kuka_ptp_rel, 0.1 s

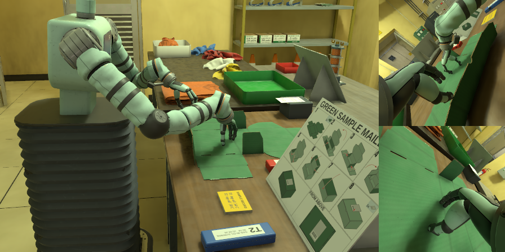R joints 45 25 -40 81 68 -68 8, 535 -47 14, 1 0 -100, 60 80 1, 53, tips 11 6 104, 18 71 105, 4 71 104. L joints 23 35 -42 137 33 -88 64, 387 66 115, 26 -13 -96, -84 46 -29, 34, tips 13 -17 104, 18 -64 105, 4 -64 105. Torso joints 254. Base. Camera 298 -1347 564, 6 93 -35, 100 -7 0

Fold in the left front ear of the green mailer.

R: PTP_REL {A1 0.14, A2 0.15, A3 0.06, A4 0.45, A5 0.12, A6 -0.44, A7 0.46}
R: GRIP(51.6)
L: PTP_REL {A1 -1.07, A2 6.76, A3 0.77, A4 0.37, A5 1.01, A6 10.24, A7 -5.09}
L: GRIP(42.1)
L: SET_thumb({thumb_x 0.4, thumb_y 6.1, thumb_z 0.0})
L: SET_index({index_x 0.0, index_y -5.9, index_z 0.0})
L: SET_middle({middle_x 0.0, middle_y -6.1, middle_z 0.0})
